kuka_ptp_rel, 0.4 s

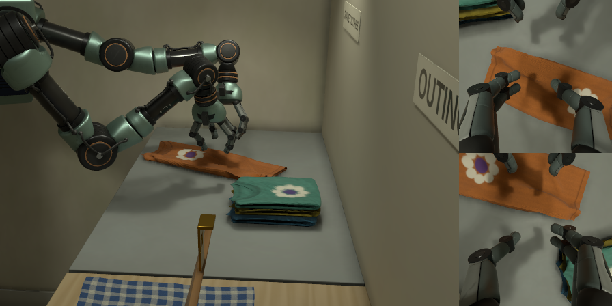R joints 27 -9 101 6 -112 38, 571 -133 114, 26 26 -93, 84 -54 9, 48, tips 0 -33 146, 12 32 147, -12 32 147. L joints 65 -18 31 14 -97 -15, 635 -36 113, -12 -34 -93, -84 54 -9, 48, tips 0 33 145, 12 -32 147, -12 -32 146. Torso joints 681. Base. Camera 86 -1602 628, 32 89 -33, 94 -33 2

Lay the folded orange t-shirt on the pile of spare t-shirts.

R: PTP_REL {A1 0.02, A2 0.11, A3 -0.05, A4 0.15, A5 0.03, A6 0.04}
R: GRIP(48.3)
L: PTP_REL {A1 0.11, A2 -0.03, A3 -0.23, A4 -0.01, A5 0.12, A6 0.02}
L: GRIP(48.1)
SET_base({forward 12.8, left 117.4, turn_left -7.01})
